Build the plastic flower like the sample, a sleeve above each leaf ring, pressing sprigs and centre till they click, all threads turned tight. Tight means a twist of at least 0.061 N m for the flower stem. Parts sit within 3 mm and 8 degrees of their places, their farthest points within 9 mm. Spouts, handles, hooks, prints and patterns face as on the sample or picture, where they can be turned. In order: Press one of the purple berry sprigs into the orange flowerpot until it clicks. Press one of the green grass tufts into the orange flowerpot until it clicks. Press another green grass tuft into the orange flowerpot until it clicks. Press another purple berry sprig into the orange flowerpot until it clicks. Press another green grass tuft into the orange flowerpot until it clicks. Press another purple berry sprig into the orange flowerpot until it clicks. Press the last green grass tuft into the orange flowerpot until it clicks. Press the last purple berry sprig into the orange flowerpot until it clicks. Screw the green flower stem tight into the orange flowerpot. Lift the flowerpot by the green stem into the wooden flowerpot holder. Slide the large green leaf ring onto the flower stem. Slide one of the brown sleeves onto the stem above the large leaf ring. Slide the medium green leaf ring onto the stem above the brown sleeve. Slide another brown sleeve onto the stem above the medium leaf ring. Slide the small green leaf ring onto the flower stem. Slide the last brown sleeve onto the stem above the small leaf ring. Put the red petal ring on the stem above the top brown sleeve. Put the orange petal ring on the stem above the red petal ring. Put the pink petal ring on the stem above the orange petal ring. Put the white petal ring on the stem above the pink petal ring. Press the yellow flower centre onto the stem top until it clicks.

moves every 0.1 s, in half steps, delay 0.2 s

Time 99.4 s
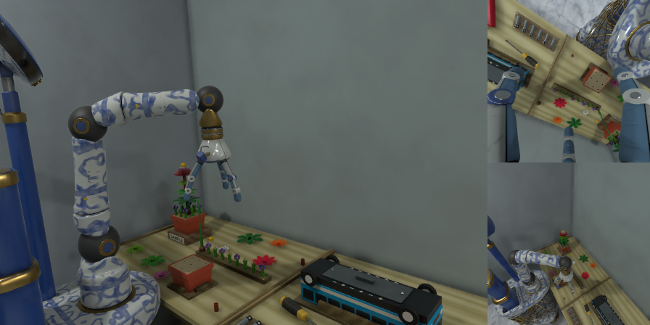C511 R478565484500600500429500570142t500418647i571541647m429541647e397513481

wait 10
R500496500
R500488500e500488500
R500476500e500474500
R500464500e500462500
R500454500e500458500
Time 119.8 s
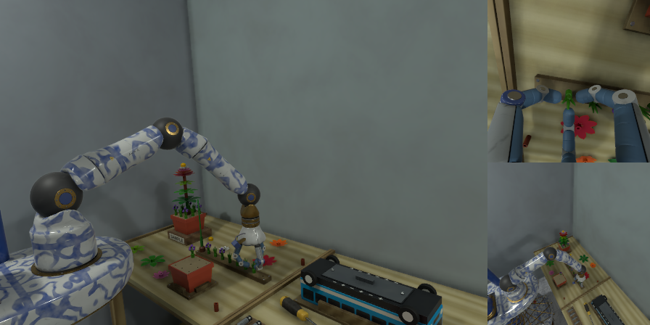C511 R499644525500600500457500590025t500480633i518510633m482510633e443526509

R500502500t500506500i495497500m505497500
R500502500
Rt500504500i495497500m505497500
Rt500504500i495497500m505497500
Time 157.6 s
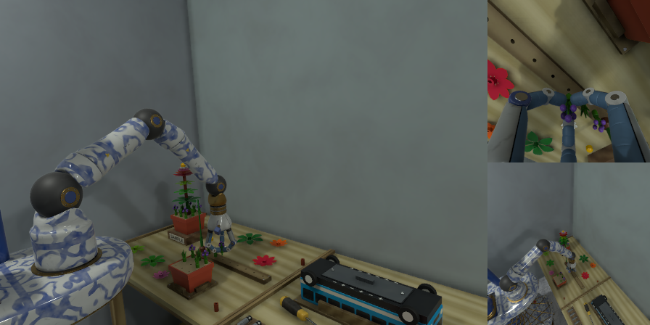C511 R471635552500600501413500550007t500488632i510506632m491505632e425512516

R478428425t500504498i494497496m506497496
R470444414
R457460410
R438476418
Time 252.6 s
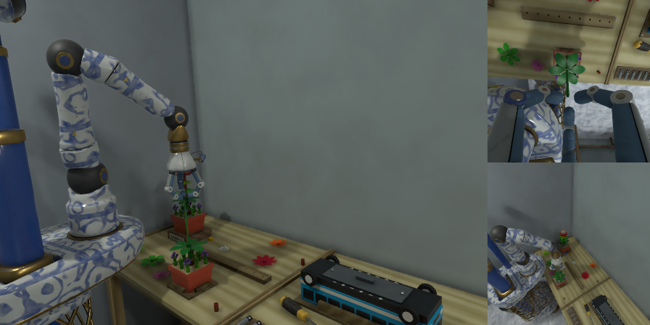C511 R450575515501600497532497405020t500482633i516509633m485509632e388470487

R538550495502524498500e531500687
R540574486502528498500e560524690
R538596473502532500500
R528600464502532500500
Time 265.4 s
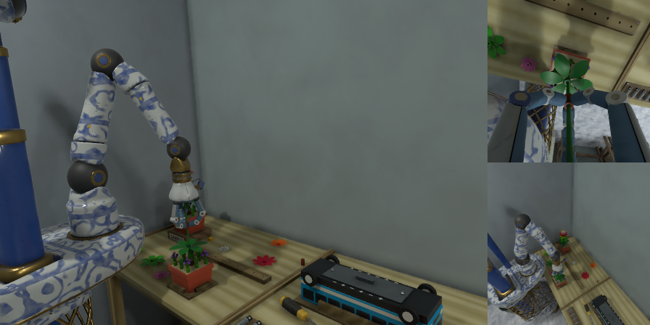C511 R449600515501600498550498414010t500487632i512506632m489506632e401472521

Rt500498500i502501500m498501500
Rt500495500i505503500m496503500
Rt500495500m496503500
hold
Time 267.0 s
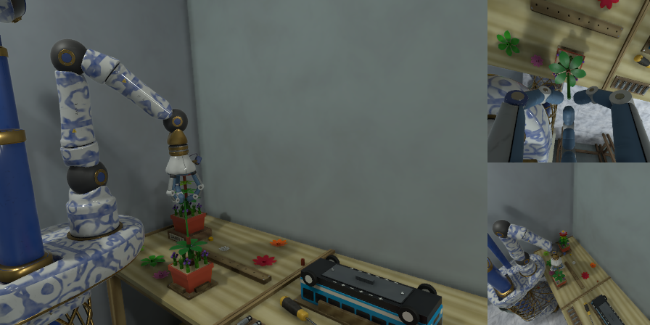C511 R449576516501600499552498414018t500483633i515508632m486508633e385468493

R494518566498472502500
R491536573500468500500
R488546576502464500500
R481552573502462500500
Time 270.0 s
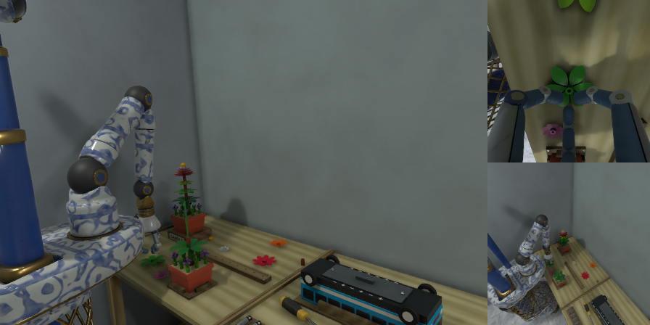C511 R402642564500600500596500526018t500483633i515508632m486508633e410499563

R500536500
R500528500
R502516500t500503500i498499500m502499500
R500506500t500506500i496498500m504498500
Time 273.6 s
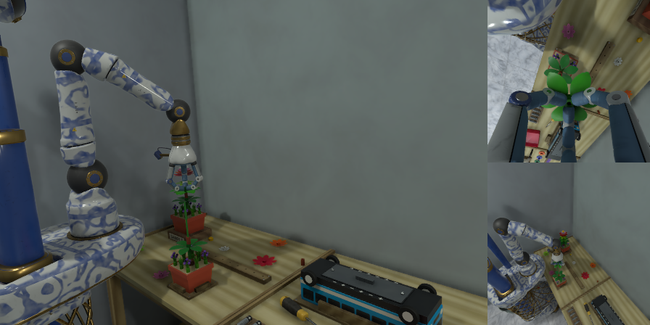C511 R449572518499600501576500565009t500488632i511507632m489506632e382468498

R501516496
R500510500
R500504500
hold
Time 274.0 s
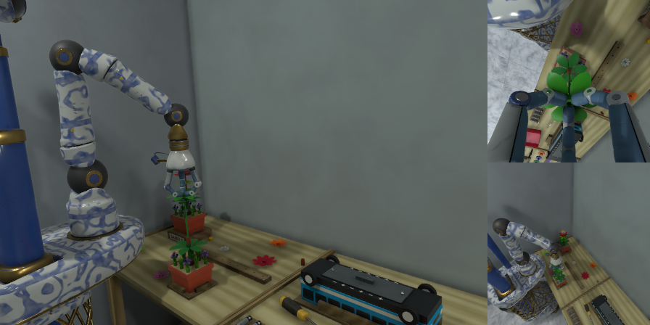C511 R449575515499600501575501566009t500488632i511507632m489506632e383468499

hold
Rt500509494
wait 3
R502508502500494498500
R502514502500488498500
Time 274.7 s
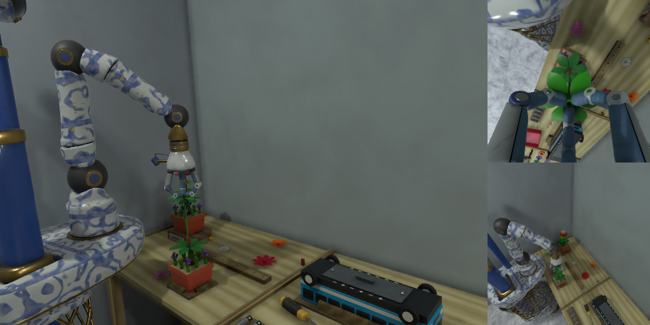C511 R449575515499600500575501566009t500488632i511507632m489506632e383468499

R500514502
R500510502
R500510500
R500510500
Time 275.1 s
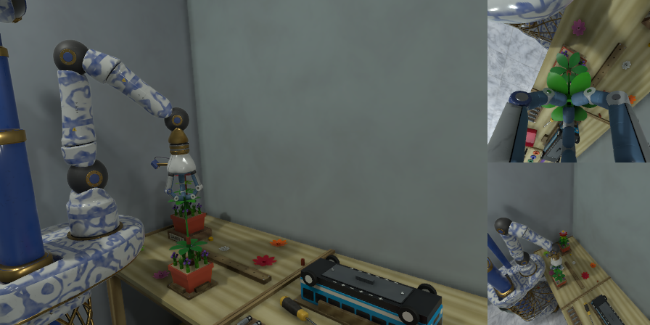C511 R449578515500600500572500570009t500488632i511507632m489506632e385468501

hold
hold
hold
R500516500
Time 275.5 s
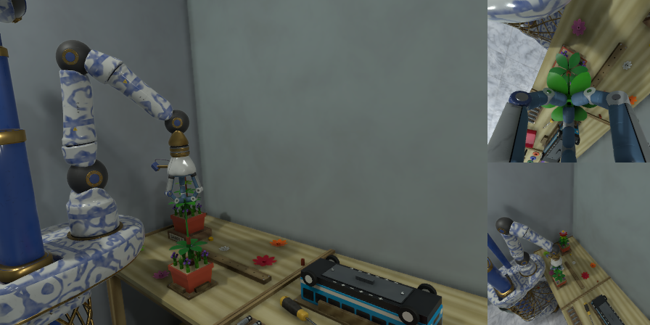C511 R449579515500600500572500570009t500488632i511507632m489506632e386468501

R500534500
R502546500
R502552500
R500556500
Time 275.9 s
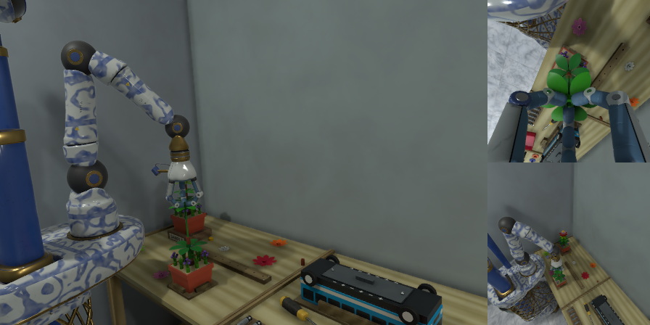C511 R449586515499600500572500570009t500488632i511507632m489506632e390468505

R500556500i486491488m514493489
R500548500
R500538500t500507496i489493491m511495492
R500526500t500502499i496498498m504498498
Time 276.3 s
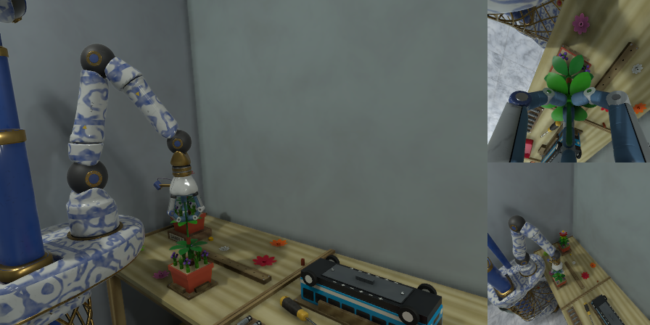C511 R449597515499600500572500570009t500488632i512507632m489506632e400470513

R500514500t500499500i500501500m499500500
R500506500t500498500i501501500m499501500
Rt500498500i502501500m498501500
Rt500498500i502501500m498502500
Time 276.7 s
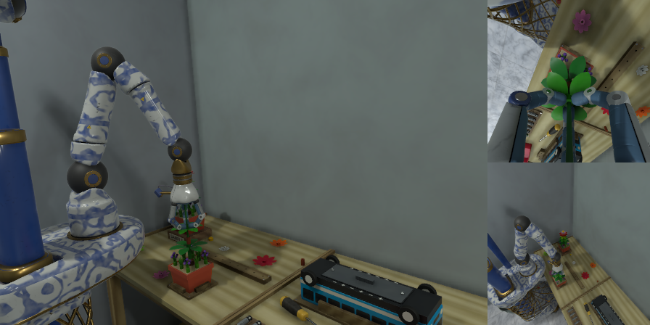C511 R449601515500600501572500570012t500486633i512507633m488506633e404471515

Rt500497500i503502500m497502500
Rt500497500i502501500
Rm498501500
hold
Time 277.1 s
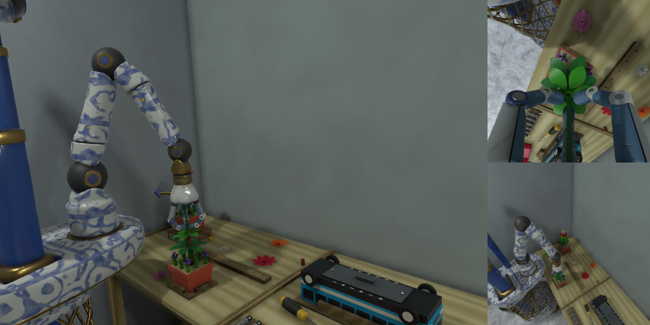C511 R449601515500600501572500570018t500483633i515509632m486508632e404471515

hold
hold
Ri501500500
hold
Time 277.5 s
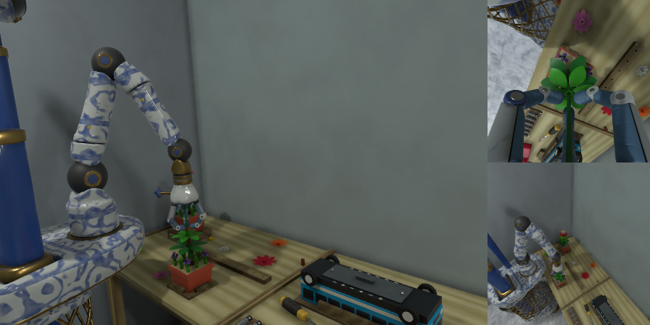C511 R449601515500600501572500570019t500482632i515509633m485509632e404471515

hold
hold
R500488500t500499500i500501500m499501500
R500476500
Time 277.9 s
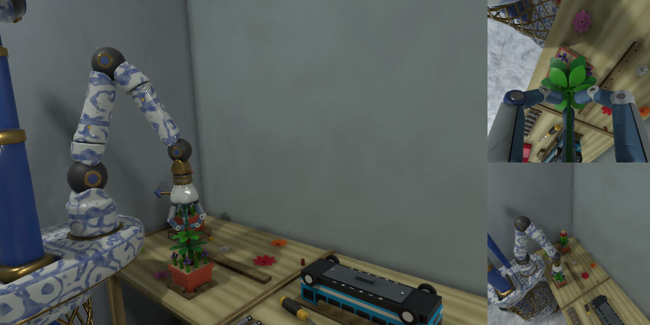C511 R449601515500600501572500570020t500482633i516509633m485509632e404471515

R498456500
R498442500
R500430500
R500428500
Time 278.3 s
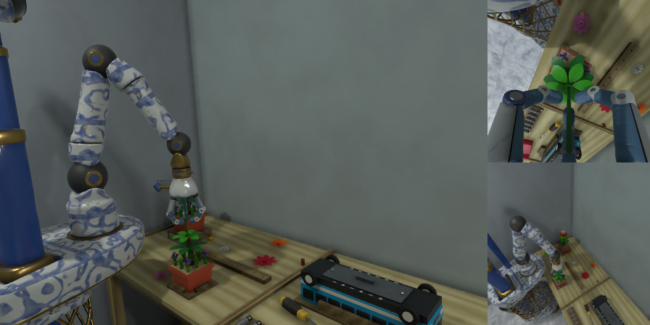C511 R449593515500600501572500570021t500481633i516510633m484510633e395469510

R498432502
R496444509
R486470531498498500500
R474496554500496500500
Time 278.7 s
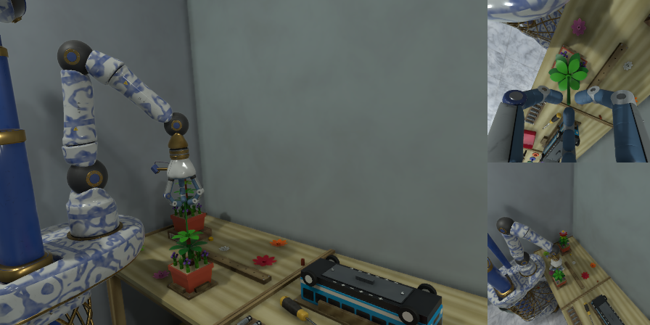C511 R449579516500600500572500570021t500481633i516510633m484510633e385468500

R465516572500496502500
R458526581500496502500
R454534588500496502500
R448538589502496500500
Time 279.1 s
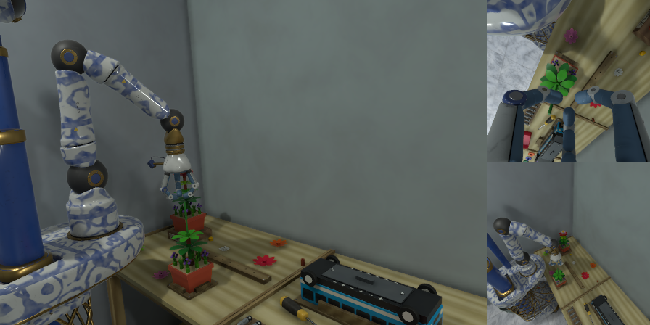C511 R441580529500600499570501572022t500481633i516510633m484510633e384468501

R443542588502494500500
R443544584
R438548581502496502500
R433550576502494502500
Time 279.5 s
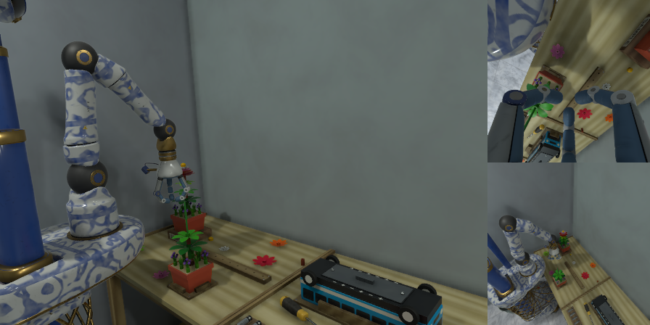C511 R430589548500600499567501574022t500481633i516510633m484510633e388468510

R428550571502494502500
R424550563502496502500
R421552558502496502500
R416554552502494502500e489520571
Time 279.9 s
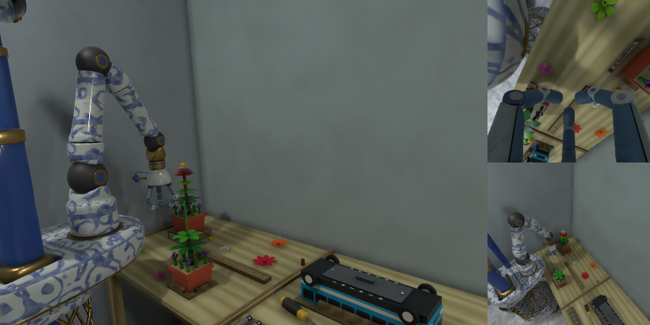C511 R415600563500600499565501576022t500481633i516510633m484510633e391470523

R413554545
R410556539502496500500
R409556534502496500500
R406556528502494502500
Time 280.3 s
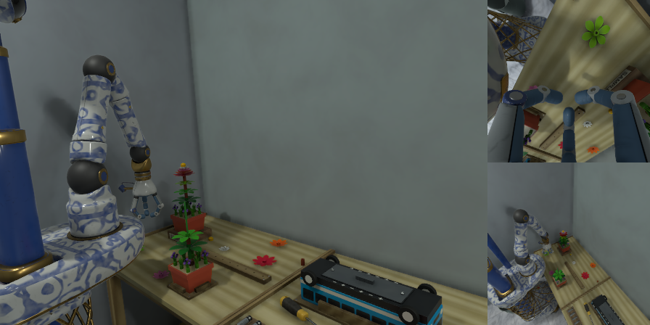C511 R396611572500600499562501578022t500481633i516510633m484510633e387475539

R407556524
R406556520502496502500
R406558518502496502500
R411558515502496502500
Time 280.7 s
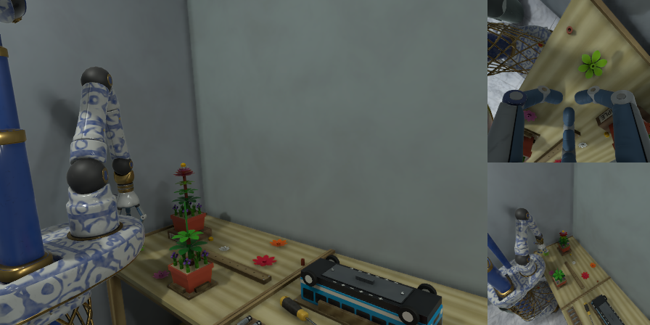C511 R376623577500600499560500580022t500481633i516510633m484510633e376483553

R419558511500496502500
R430554509
R452546505
R474534503502498500500
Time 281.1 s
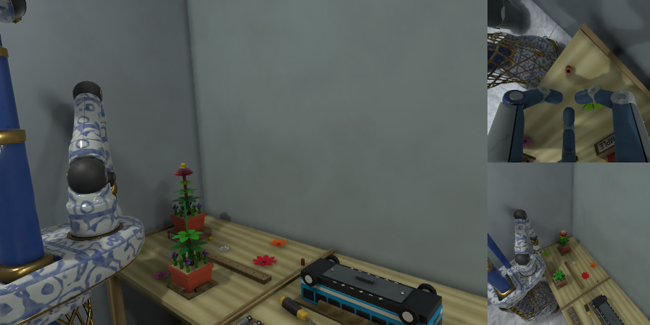C511 R359636580500600499558501582022t500481633i516510633m484510633e363494562

R490520502
R498510498
hold
hold
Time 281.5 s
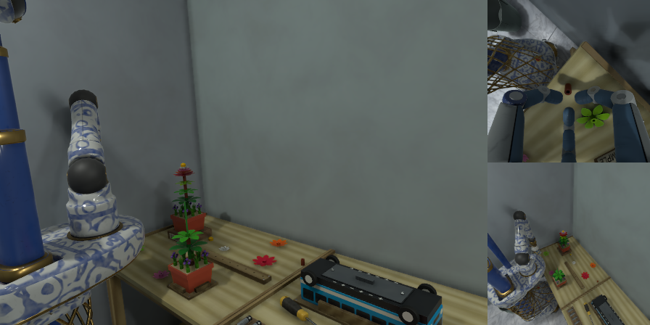C511 R355641580500600500557500582022t500481633i516510633m484510633e359498565

R500500500
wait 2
R498512498
R498524498498500502500
R500532500
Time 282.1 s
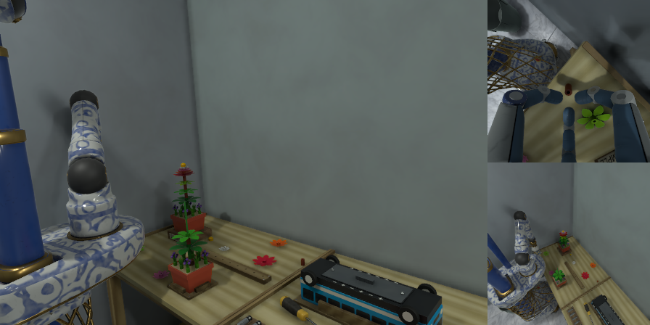C511 R355641580500600500557500582022t500481633i516510633m484510633e359499566

R502532500
R500524500
R500512500t500503500i498498500m502498500
R500506500t500505500i496497500m504497500
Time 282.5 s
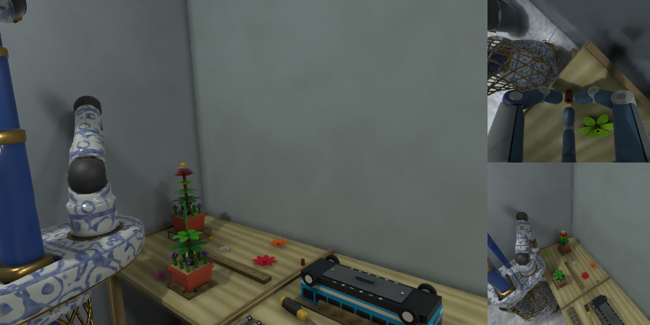C511 R355648580499600499557501582022t500481633i516510633m484510633e360505571

R500504500t500505500i496497500
Rt500504500i496497500m504498500
Rt500504500i496497500m504498500
Rt500502500i498499500m505498500
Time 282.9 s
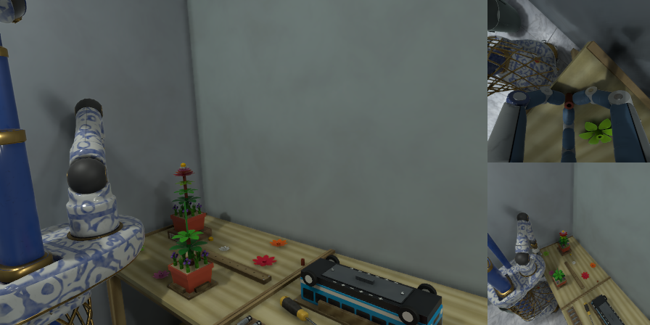C511 R355649580499600499557501582013t500486633i512507633m487507633e360506571

Rt500501498i497499497m503498497
R500498500t500503496i493497494m506496494
R500492500t500506495i490495492m508495492
R502480500i491495494m508496494
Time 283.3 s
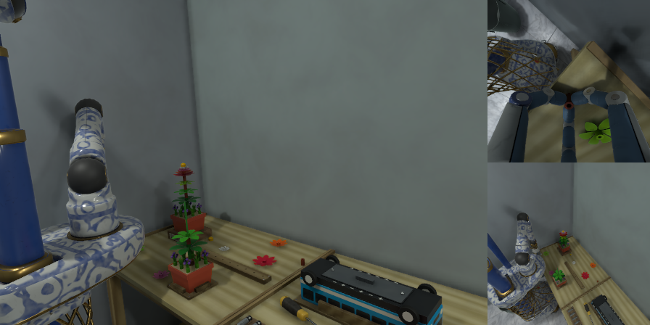C511 R355649580499600499557501582010t500487632i511506633m489506633e360506571

R516466497t500505497i492496495
R531452494
R551444492
R567438489
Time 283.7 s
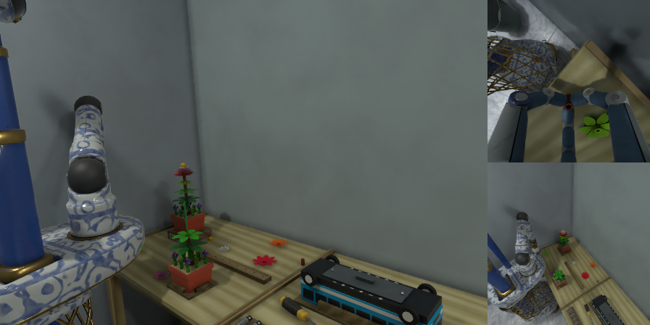C511 R357644579499600500557501582008t500488631i510506632m489506631e363499567

R581434487
R586432484
R588436481
R588436479
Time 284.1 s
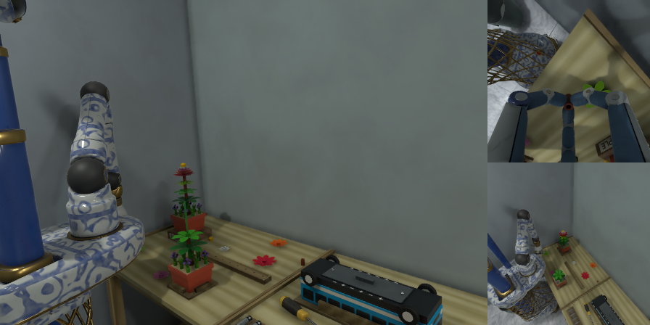C511 R372630577499600500557501582008t500488631i510506632m489506631e377487557

R589436475
R586438472
R585438468
R583438466
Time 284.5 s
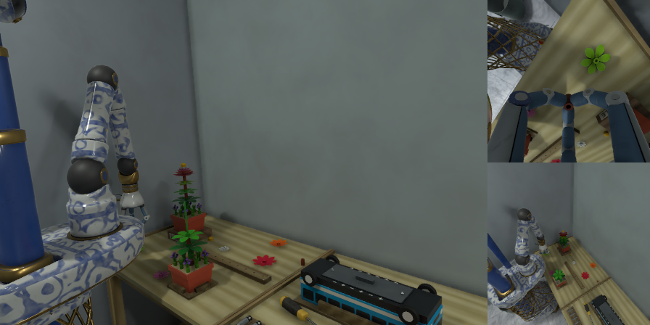C511 R391616573499600500557501582008t500488631i510506632m489506631e389477542

R582438460
R579438455
R576438447
R573438444
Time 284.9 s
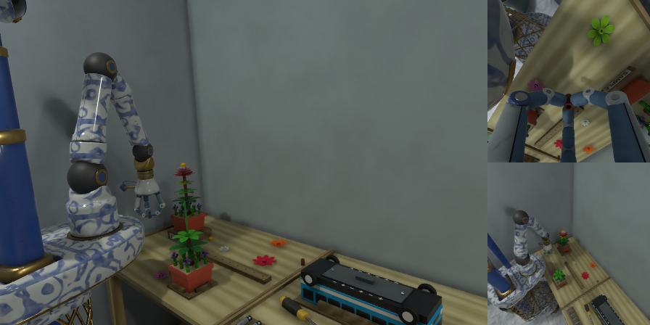C511 R409603565499600500557501582008t500488631i510506632m489506631e391471524

R570440438
R567442432
R562444429
R560446428
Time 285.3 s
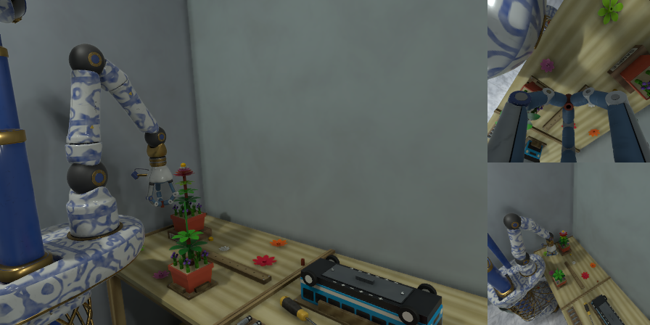C511 R424590552499600500557500582008t500488631i510506632m489506631e387468509

R557446422
R556448418
R552452417
R548458420
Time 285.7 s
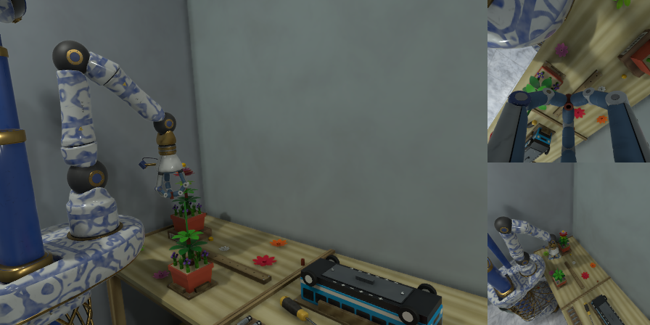C511 R436578536499600500557500582008t500488631i510506632m489506631e381468499

R543466427
R537478436
R526494456
R516506475
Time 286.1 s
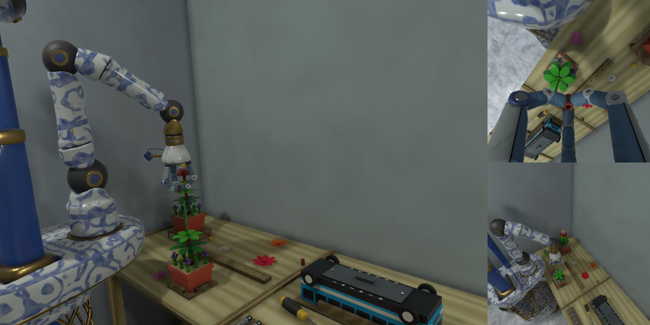C511 R446570519499600501557500582008t500488631i510506632m489506631e379468496

R508510490
R504508497
hold
hold
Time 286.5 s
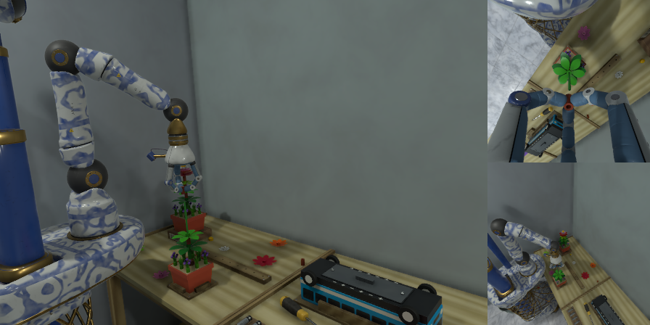C511 R449571515499600500557501582008t500488631i510506632m489506631e381468498

R500500502
hold
Ri493495495
hold
hold
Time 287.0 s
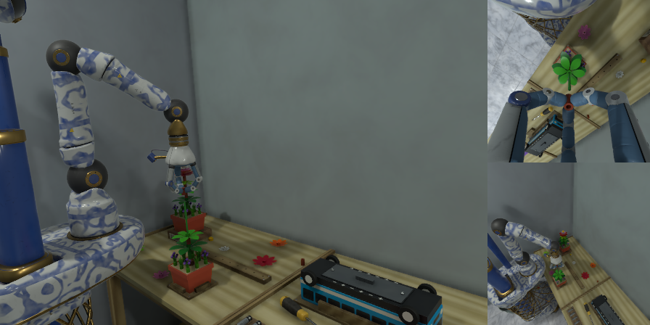C511 R449571515499600500557501582008t500488631i510506632m489506631e381468498

R500508502
R499518504502500498500
R498522502
R498520500
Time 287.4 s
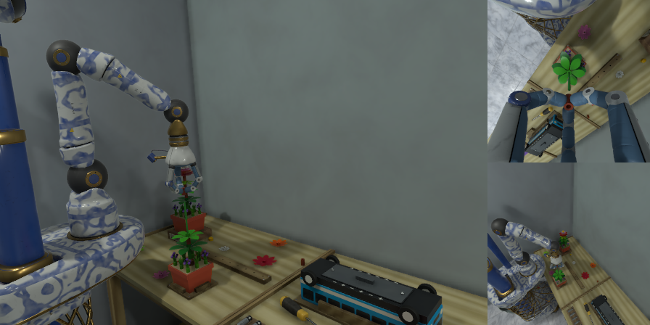C511 R449573515500600500557500582008t500488631i511505632m489506631e382468498

R500516500
R500510500
R500508500
R500510500
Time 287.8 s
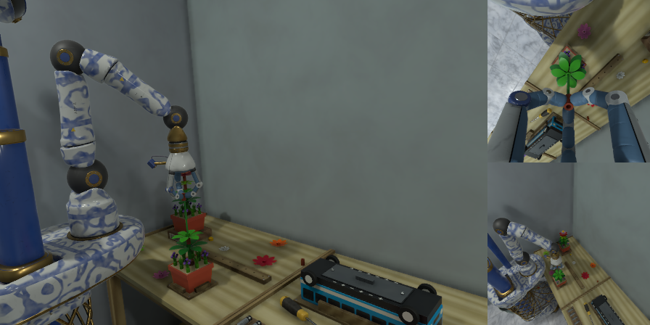C511 R449577515500600500557500582008t500488631i511505632m489506631e384468500

hold
hold
hold
R500516500
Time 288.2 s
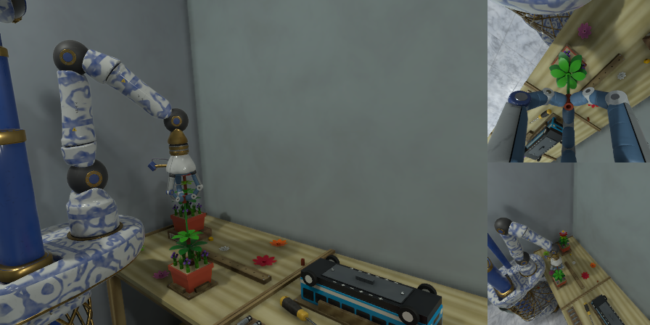C511 R449578515500600500557500582008t500488631i511505632m489506631e384468501

R500534500
R500550500
R500556500
R500558500
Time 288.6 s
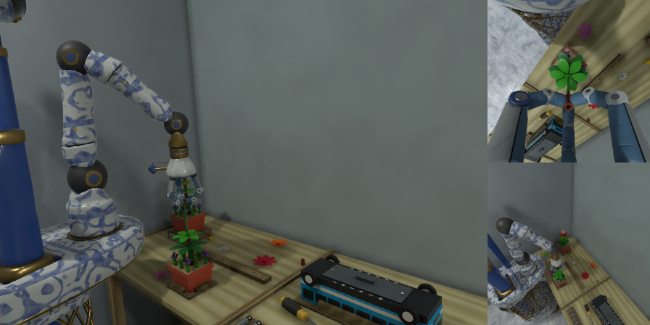C511 R449583515500600500557500582008t500488631i511505632m489506631e389468504

R500558500
R500550500
R498540500t500503498i494497496m506497496
R498526500t500501500i498499499m502499499
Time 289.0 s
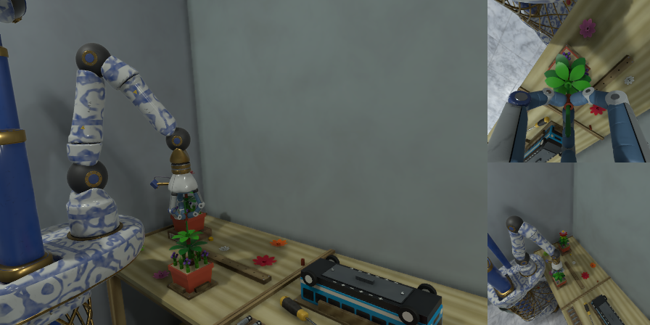C511 R449596515500600500557500582008t500488631i511505632m489506631e399470512

R500514500t500499500i501500500m499500500
R500506500t500499500i501501500m499501500
Rt500498500i502501500m499501500
Rt500498500i502501500m498501500
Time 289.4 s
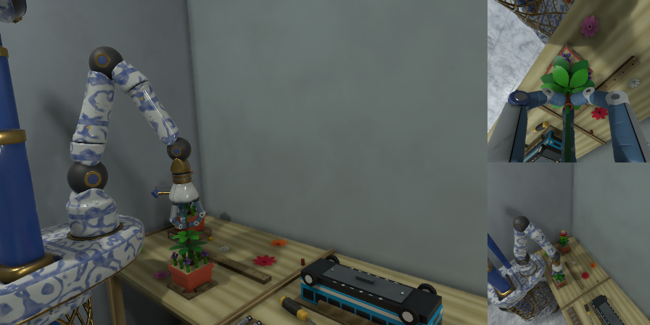C511 R449601516500600501557500582011t500487632i512506632m488506632e403471515

Rt500495500i505503500m496503500
R500500500
hold
Rt500498501i501502501
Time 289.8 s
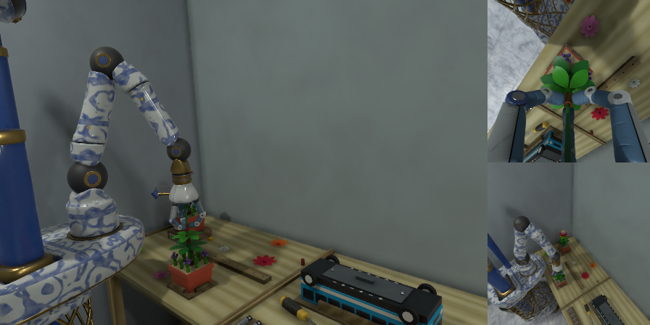C511 R449601516500600501557500582018t500483632i515508632m485508632e403471515

R500494500t500501500i499500500m501500500
R500484500t500504499i495498498m504498498
R500470500t500501500i499500500m500500501
R498452500t500502499i497498498m503498498
